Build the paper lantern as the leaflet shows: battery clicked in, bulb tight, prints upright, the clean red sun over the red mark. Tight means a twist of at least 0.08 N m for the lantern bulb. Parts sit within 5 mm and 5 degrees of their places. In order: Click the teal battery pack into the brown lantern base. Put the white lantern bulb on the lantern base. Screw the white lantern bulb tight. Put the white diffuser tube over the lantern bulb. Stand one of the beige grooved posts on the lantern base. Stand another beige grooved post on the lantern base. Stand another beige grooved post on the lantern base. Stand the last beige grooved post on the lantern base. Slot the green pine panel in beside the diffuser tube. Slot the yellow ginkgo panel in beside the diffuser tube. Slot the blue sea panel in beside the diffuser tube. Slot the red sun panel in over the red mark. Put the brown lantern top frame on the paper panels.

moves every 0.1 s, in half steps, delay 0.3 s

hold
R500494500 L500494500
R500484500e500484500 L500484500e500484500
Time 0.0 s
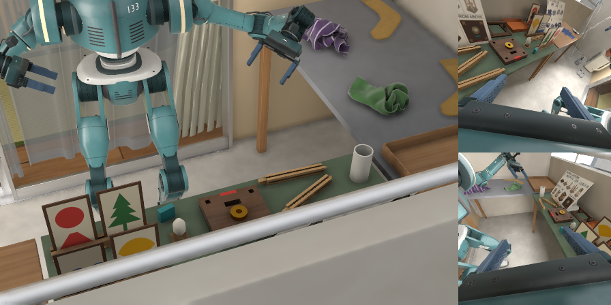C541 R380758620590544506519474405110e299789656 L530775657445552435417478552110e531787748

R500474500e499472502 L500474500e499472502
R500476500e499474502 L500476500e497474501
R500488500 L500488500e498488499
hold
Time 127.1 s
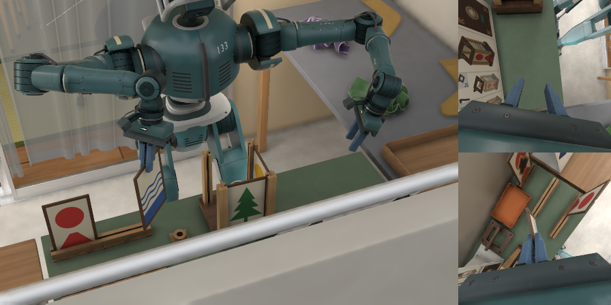C541 R455760535491595470406502535004e385715567 L590798600466594500498500600042e607746676

R575450546496464499500e551466500
R573456545496464500500e549470502
R571462544497464501500e551472502
R567466543497464501500
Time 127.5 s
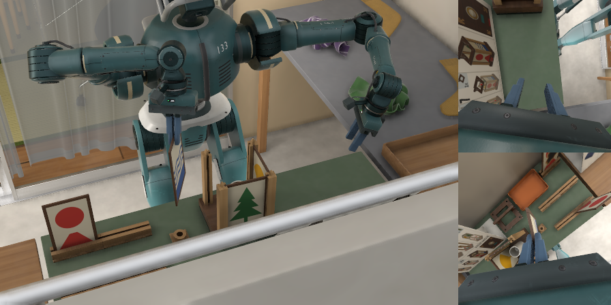C541 R472749547500595468400503508004e395706567 L590797600466594500498500600042e607746676

R560472540497464501500
R548484531497470501500
R534494522497478501500
R517500511499486502500
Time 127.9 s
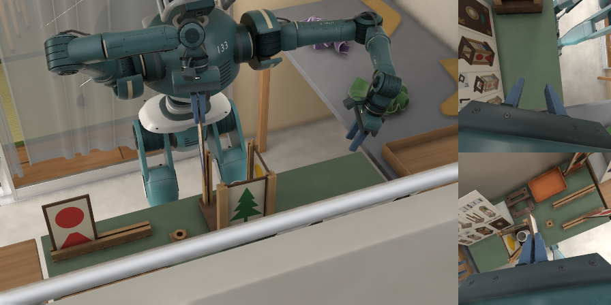C541 R487741556508594466402502481004e407700567 L590797600466594500498500600042e607745676

R507502505500492500500
hold
hold
hold
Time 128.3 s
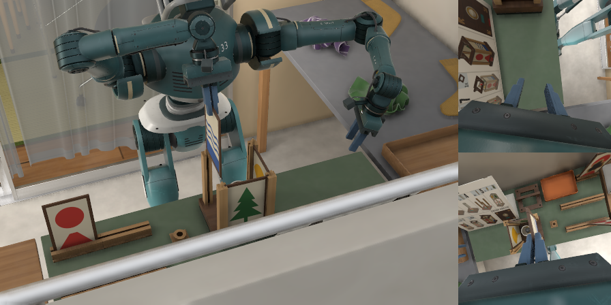C541 R493739561512594467406500466004e413698567 L590798600466594500498500600042e607745676

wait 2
R498504495499502502500
R498508493
R500514496
R499516497
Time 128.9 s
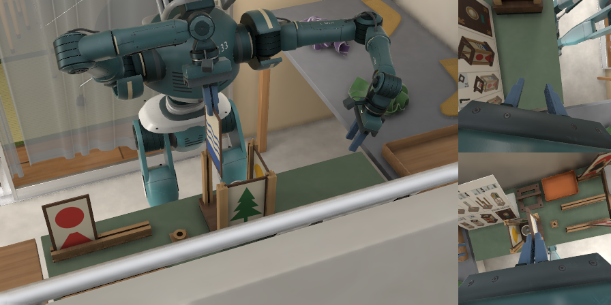C541 R493740561512594467406500466004e413699567 L590797600466594500498500600042e607745676

R501514498
R500512500
R500508500
hold
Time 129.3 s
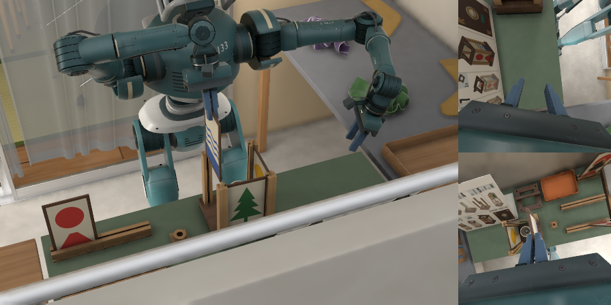C541 R493743560512594467406500466004e413699566 L590797600466594500498500600042e607745676

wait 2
R501502503
R503506503
R504508501
R503508499
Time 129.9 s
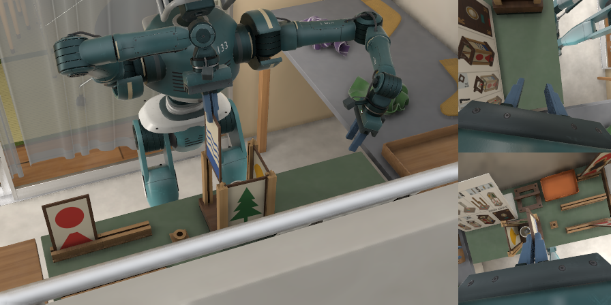C541 R493744560512594467406500466004e413700565 L590797600466594500498500600042e607745676

R500508500
R500508500
hold
hold
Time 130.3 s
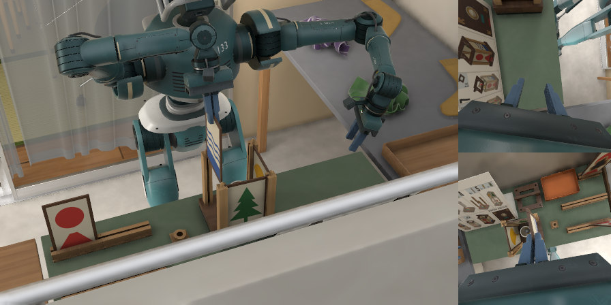C541 R494745560512594467406500466004e413700565 L590797600466594500498500600042e607745676

hold
R498522499
R498548499
R500568500500502500500
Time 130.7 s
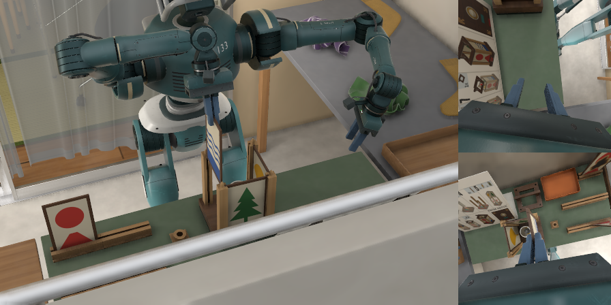C541 R494746560512594467406500466004e413701565 L590797600466594500498500600042e607745676

R501580498e506520485
R501586498e506522483
R498584499e507526481
R498586499e512530481
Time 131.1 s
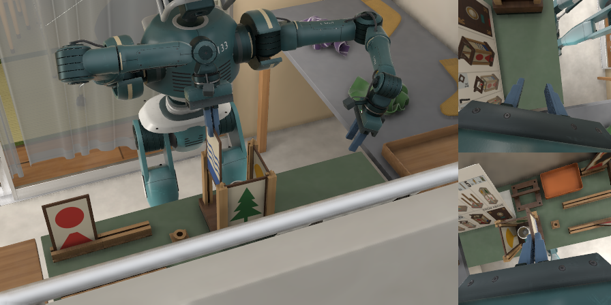C541 R494758560511594467406500467004e413704563 L590797600466594500498500600042e607745676

R498584499
R498582499
R499574497
R498556499
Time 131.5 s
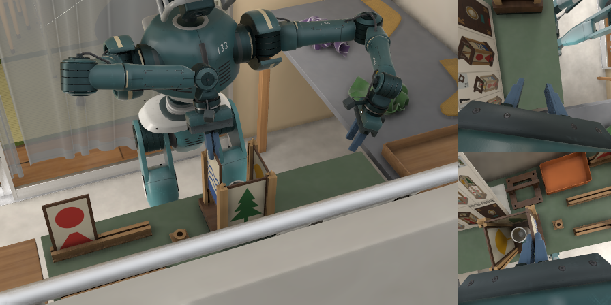C541 R493777560512594467406500467004e415709559 L590798600466594500498500600042e607746676

R498534499
R498516499499500502500
hold
hold
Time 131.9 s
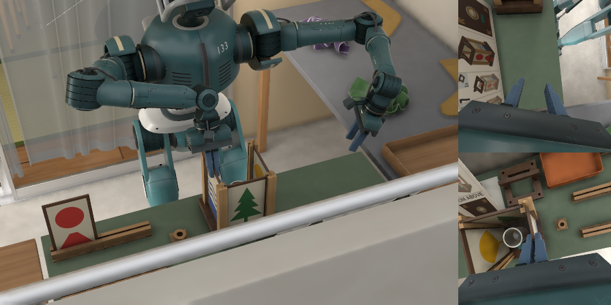C541 R493791560512594467406500466004e418716555 L590797600466594500498500600042e607746676

R500500500500500500500
hold
hold
hold
R501500498500500500518
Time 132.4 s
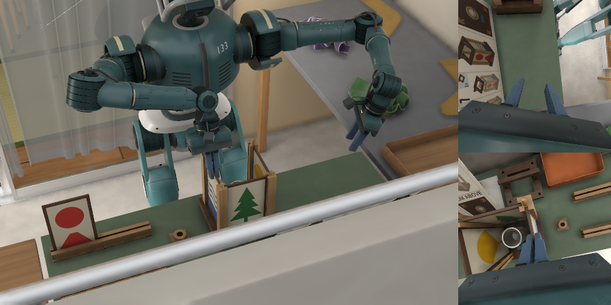C541 R493792560512593467406500466004e419717554 L590798600466594500498500600042e607746676

hold
hold
hold
R500498500
R496472500501496503500
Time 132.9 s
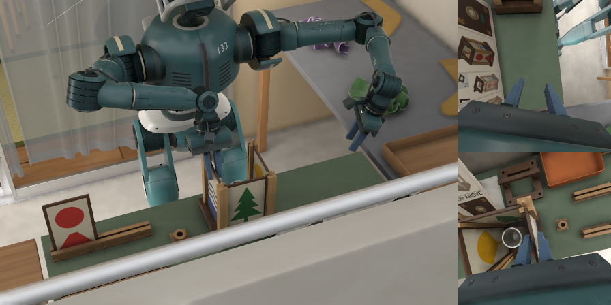C541 R494792560512593467406500466018e419717554 L590797600466594500498500600042e607746676

R492438499499490502500
R477434498498478499500
R457452494498466499510
R438468489500462500500
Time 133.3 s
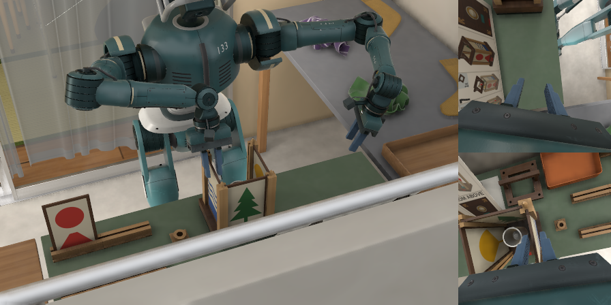C541 R493787560512594467407499464022e418716555 L590798600466594500498500600042e607746676

R426480487500462500500
R416488485498462499500e378540539
R408494482497462501500e379548552
R405498480497462501500e386562561
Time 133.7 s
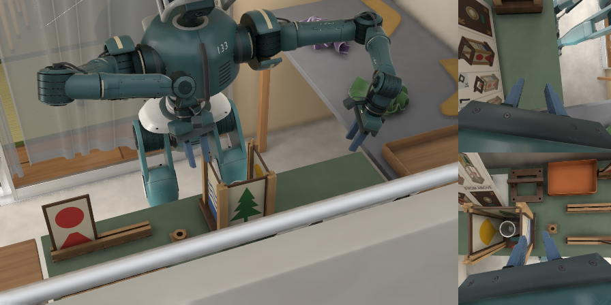C541 R482778558520593470418499442032e401716559 L590797600466594500498500600042e607746676

R405504479499462502500e395572567
R404510478499460504500e410570573
R402514477499460504500
R406516477497462501500
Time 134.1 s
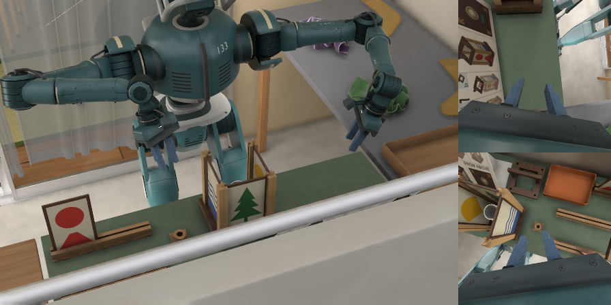C541 R462776553528593475438498422032e374727569 L590797600466594500498500600042e607746676

R409516476497462503500
R409518476498460506500
R412518477499460504500
R416516478499462504500
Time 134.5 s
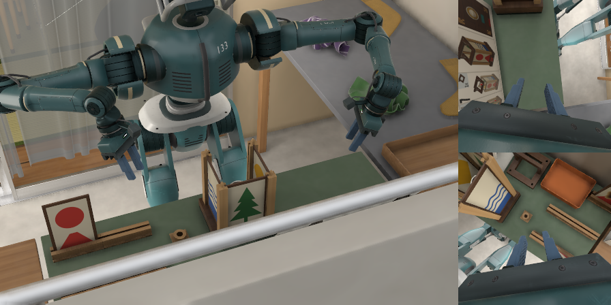C541 R441779548533593483463496407032e357743586 L590797600466594500498500600042e607745676

R417516481499462504500
R421514482500462506500
R423514483500462506500e498514512
R427512483500462506500
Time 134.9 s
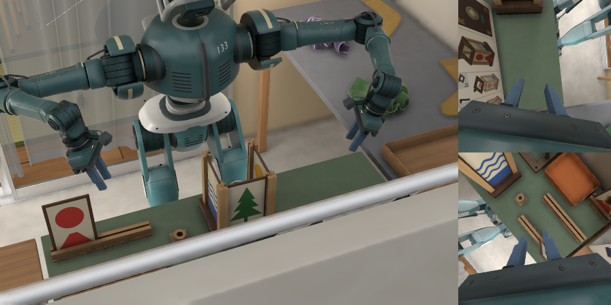C541 R422783543534594492492495400032e351751598 L590797600466594500498500600042e607746676

R432510487500462504500
R448510491500466504500
R464512495500474504500
R482508497500484504500
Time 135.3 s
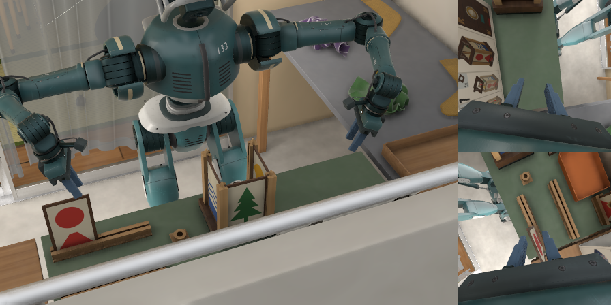C541 R405786539532595502521496402032e350754601 L590797600466594500498500600042e607746676

hold
R500500500
hold
hold
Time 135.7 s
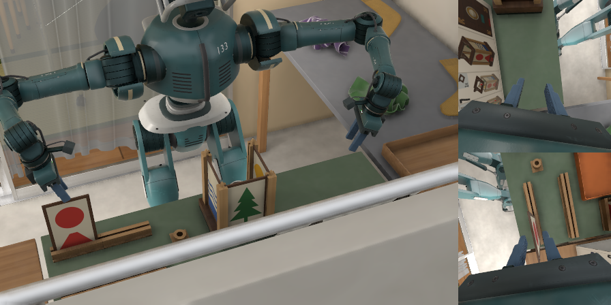C541 R398787538528596508537497407032e350753600 L590797600466594500498500600042e607746676

R499526502
R499550504498502499500
R499554504
R499544502
R500526500
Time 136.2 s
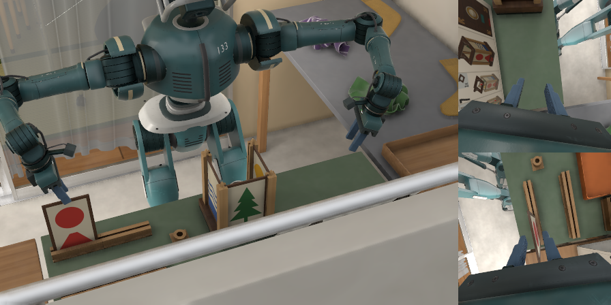C541 R398791539528596508537497407032e350753601 L590798600466594500498500600042e607746676

hold
hold
R500498500500500500468
hold
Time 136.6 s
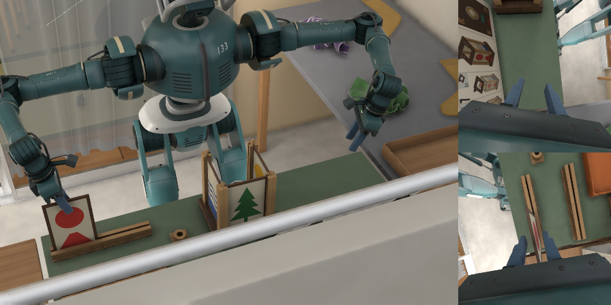C541 R398799539529596507536496407032e349754603 L590797600466594500498500600042e607746676

R500500500
hold
hold
hold
hold
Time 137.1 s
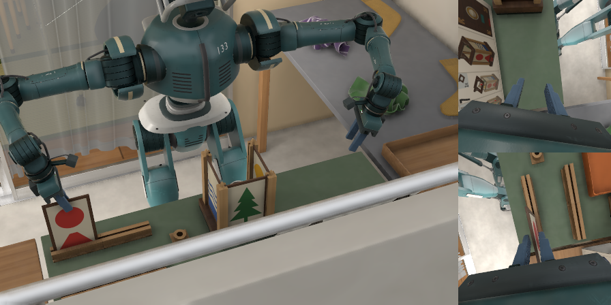C541 R398799539529596507536496407013e349754603 L590797600466594500498500600042e607746676

hold
R512466507504498500500
R528432517511498500500
R552432533513498501500
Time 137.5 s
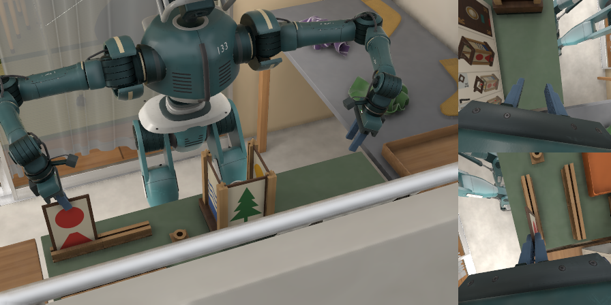C541 R398799539529596507536496407004e349754603 L590797600466594500498500600042e607746676

R573448545511496500500
R584452549508496501500
R584454549506498500500
R582452549505500498500
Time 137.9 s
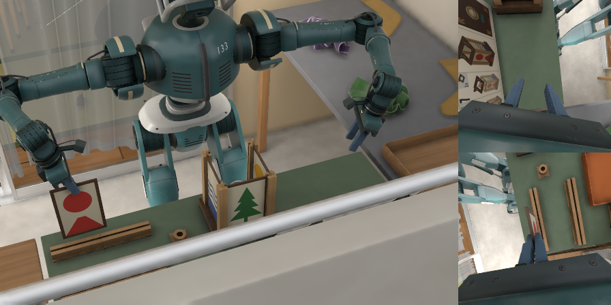C541 R406787544528595514537503407004e350752599 L590797600466594500498500600042e607746676

R582450549505500498500
R583450547504500500500e524460460
R583450545504498500500e528452455
R583448545e535448453
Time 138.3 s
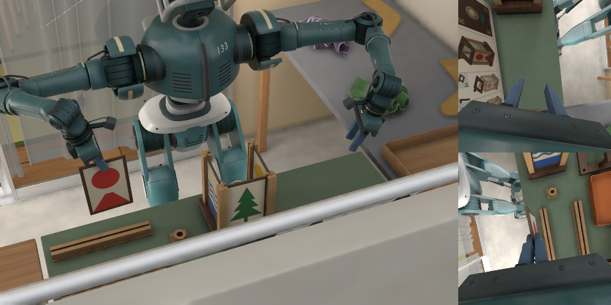C541 R424777555528594518538506408004e353748593 L590797600466594500498500600042e607746676

R582450544504500500500e539446455
R584446543e545440455
R585446541e555436457
R586448539503500499500e560436461
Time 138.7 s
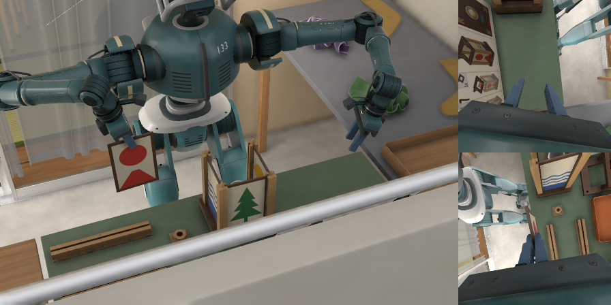C541 R442766566527594521539509408004e359738583 L590798600466594500498500600042e607746676

R586448537e565436465
R588450534e574434470
R591452531499502497500e578436476
R592456527e584440483
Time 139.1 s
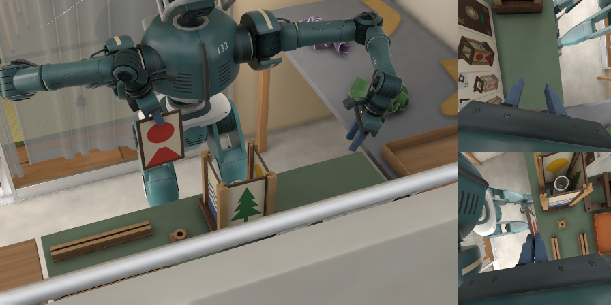C541 R461754575527594523539511409004e372724573 L590798600466594500498500600042e607746676

R596460524496502499500e590442488
R599468516494504500500e592446495
R601474511492506499500e594450500
R586486505489506500500e580462505
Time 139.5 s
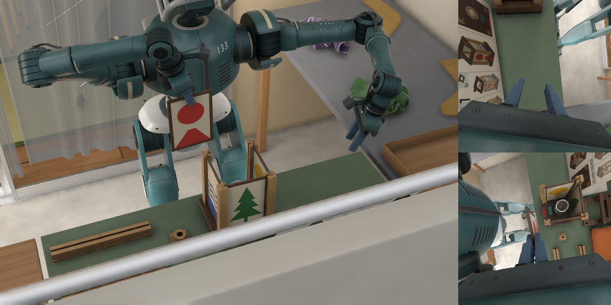C541 R481744582527594522539510408004e389709568 L590798600466594500498500600042e607746676

R565496499487506499500e561472508
R536502497490504498500e531484508
R514502497494502498500
hold
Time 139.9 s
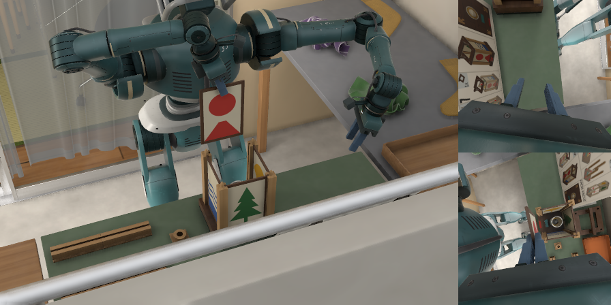C541 R501740584527595514535504406004e410699567 L591798600466594500498500600042e607745676

hold
hold
hold
hold
R500504496
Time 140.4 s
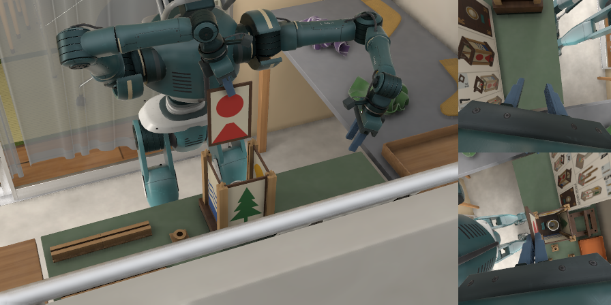C541 R504740584528595510534500406004e414696569 L590797600466594500498500600042e607746676

R500508494500502500500
R500512496
R501516498
R500516500
R500512500
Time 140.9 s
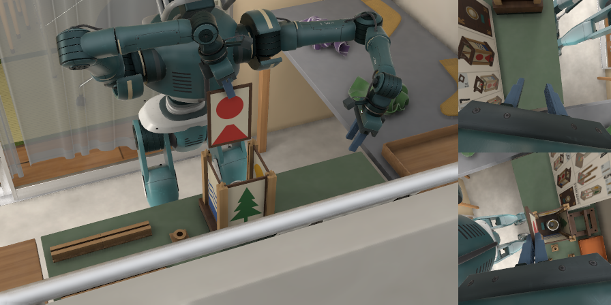C541 R504741583528595510533500406004e414697568 L590797600466594500498500600042e607746676

hold
hold
R500500500
hold
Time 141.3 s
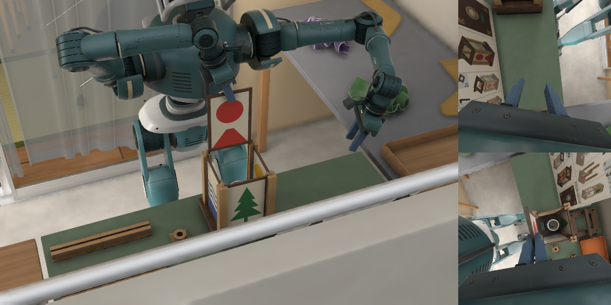C541 R504744583528595510533500405004e414698567 L590797600466594500498500600042e607746676

hold
R500504500
R500510500
R500512500
R500510500
R500506500
hold
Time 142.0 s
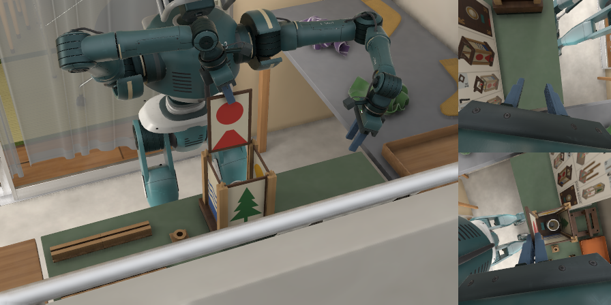C541 R504746583528595510533500406004e414698567 L590797600466594500498500600042e607746676

hold
R500524500
R500548500
R501568498
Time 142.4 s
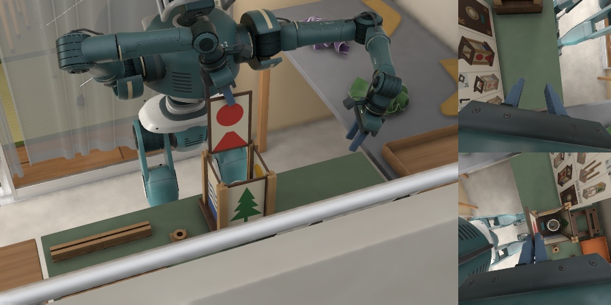C541 R504747583529595510533500406004e414698567 L590797600466594500498500600042e607746676

R501578498e507516488
R500584500e509516487
R500584500e512518485
R499586497
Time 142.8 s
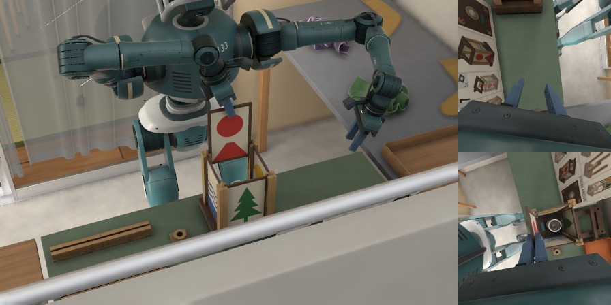C541 R504759583528595510533500406004e414701564 L590797600466594500498500600042e607746676

R499584497
R501580498
R500576500499502502500
R498556499
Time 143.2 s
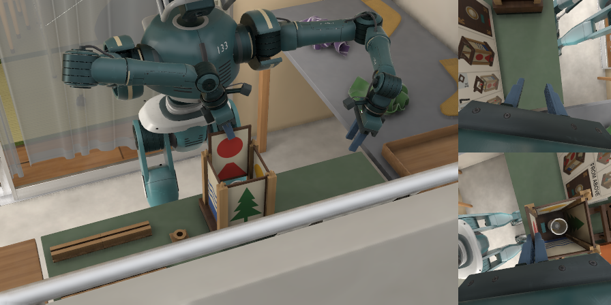C541 R504777583528595511533501406004e417705561 L590798600466594500498500600042e607746676

R498534499
R499516497
R501504498
hold
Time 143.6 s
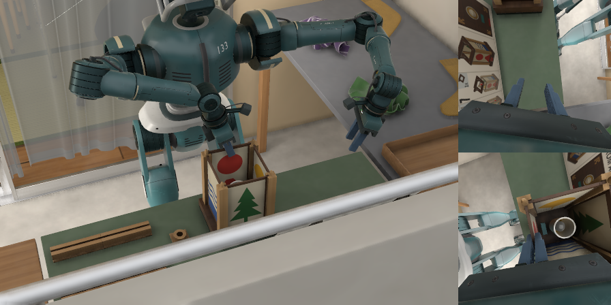C541 R504791583528595511533501405004e421710558 L590798600466594500498500600042e607746676

hold
R500502500498500499518
hold
R501500498
hold
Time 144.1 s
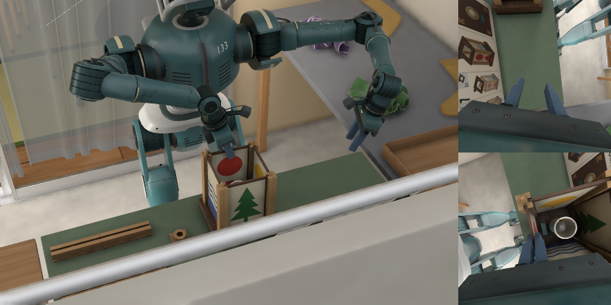C541 R504793583528595511533501406004e421711557 L590797600466594500498500600042e607746676

hold
hold
R501476498500498500500
R501436492503498499500e477484510
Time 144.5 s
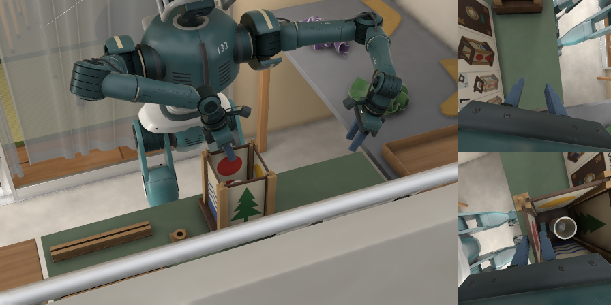C541 R504793583528595510533500406022e422711557 L590797600466594500498500600042e607746676

R505420470504496495522e467492509
R512434440505492493500
R517456417507492494500
R521476405507494494500
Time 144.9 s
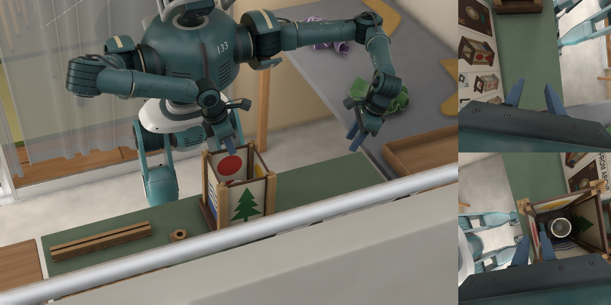C541 R505784581529595511534501406022e419709558 L590797600466594500498500600042e607745676

R523492402504496495500
R524506404503496497500
R526520405501496496500e532534482
R525532407501498496500e536534484
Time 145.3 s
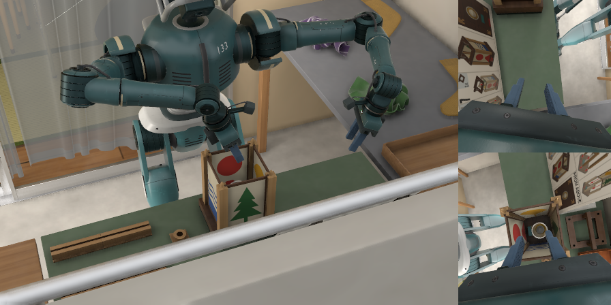C541 R509775563533593517539503408044e415715556 L590797600466594500498500600042e607746676

R524544409501500496500e540540485
R524554415
R520562420
R519568424496502499500
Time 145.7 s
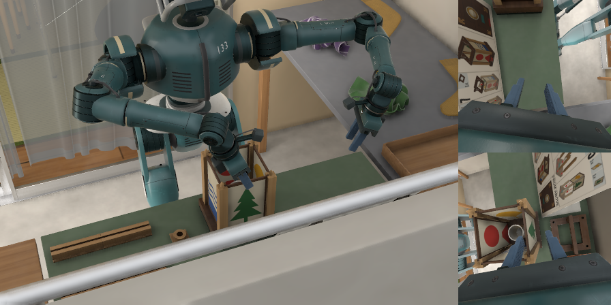C541 R514780542535592520541505409044e421723552 L590797600466594500498500600042e607745676

R515576427494504498500
R513580432
R510584440496506500500
R507588449493506502500
